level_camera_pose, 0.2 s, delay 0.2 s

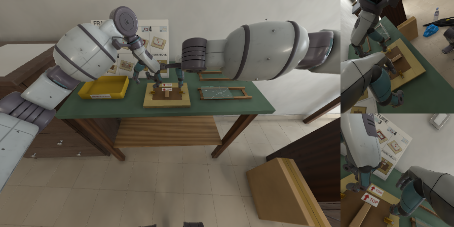R 51 344 527, 0 97 25, -2 -25 97, 62, tips 22 16 153, 30 99 155, 6 99 154. L -121 350 485, -30 95 0, -95 -30 -1, 39, tips 22 -17 145, 22 -99 147, 9 -54 93. Base. Camera 414, 0 77 64, 100 0 0
R513586382500597525498475597062t500500500i500500500m500500500 L470588371470595500405470499039t500500500i500500500m500500500 B500500500

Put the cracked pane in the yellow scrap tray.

R515586381499597524499476597063t500499500i500502500m500502500 L469586370470595500405470499040t499502502i500498503
